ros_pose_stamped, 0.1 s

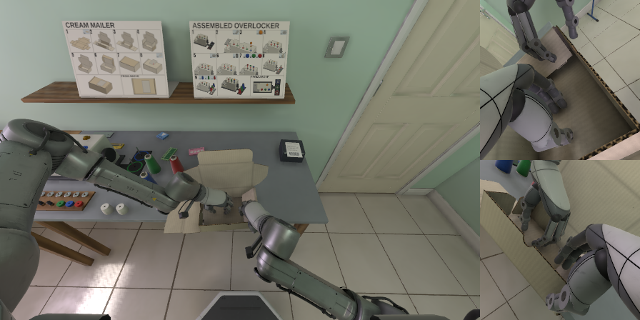R 417 -28 816, 18 8 -98, 88 43 19, 49, tips 13 18 134, 25 84 135, 7 84 136, -11 84 132. L 477 88 779, 10 0 -100, -10 99 -1, 32, tips 15 -26 134, 25 -74 135, 6 -75 135, -12 -75 131. Base. Head 0 46. Camera 131 2 1447, 70 0 -72, 0 -100 0
right_pose: {position: {x: 0.4170, y: -0.0277, z: 0.8163}, orientation: {x: 0.528, y: 0.843, z: 0.082, w: 0.054}}
right_gripper: {position: 0.0489}
right_thumb: {thumb_x: 0.0133, thumb_y: 0.0184, thumb_z: 0.1338}
right_index: {index_x: 0.0248, index_y: 0.0836, index_z: 0.1354}
right_middle: {middle_x: 0.0067, middle_y: 0.0835, middle_z: 0.1356}
right_ring: {ring_x: -0.0110, ring_y: 0.0842, ring_z: 0.1315}
left_pose: {position: {x: 0.4767, y: 0.0875, z: 0.7790}, orientation: {x: -0.052, y: 0.997, z: -0.005, w: 0.048}}
left_gripper: {position: 0.0319}
left_thumb: {thumb_x: 0.0146, thumb_y: -0.0261, thumb_z: 0.1339}
left_index: {index_x: 0.0246, index_y: -0.0739, index_z: 0.1349}
left_middle: {middle_x: 0.0063, middle_y: -0.0746, middle_z: 0.1354}
left_ring: {ring_x: -0.0118, ring_y: -0.0753, ring_z: 0.1310}
base: {forward: 0.0000, left: 0.0000, turn_left: 0.000}
head: {pan: 0.002, tilt: 0.801}

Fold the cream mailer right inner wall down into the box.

right_pose: {position: {x: 0.4175, y: -0.0435, z: 0.8170}, orientation: {x: 0.464, y: 0.881, z: 0.083, w: 0.045}}
right_gripper: {position: 0.0525}
right_thumb: {thumb_x: 0.0128, thumb_y: 0.0157, thumb_z: 0.1338}
right_index: {index_x: 0.0248, index_y: 0.0863, index_z: 0.1355}
right_middle: {middle_x: 0.0068, middle_y: 0.0862, middle_z: 0.1356}
right_ring: {ring_x: -0.0116, ring_y: 0.0869, ring_z: 0.1315}
left_pose: {position: {x: 0.4766, y: 0.0894, z: 0.7684}, orientation: {x: -0.051, y: 0.997, z: -0.002, w: 0.050}}
left_gripper: {position: 0.0313}
left_thumb: {thumb_x: 0.0145, thumb_y: -0.0277, thumb_z: 0.1340}
left_index: {index_x: 0.0255, index_y: -0.0757, index_z: 0.1358}
left_middle: {middle_x: 0.0066, middle_y: -0.0738, middle_z: 0.1355}
left_ring: {ring_x: -0.0118, ring_y: -0.0744, ring_z: 0.1309}
base: {forward: -0.0001, left: -0.0001, turn_left: 0.000}
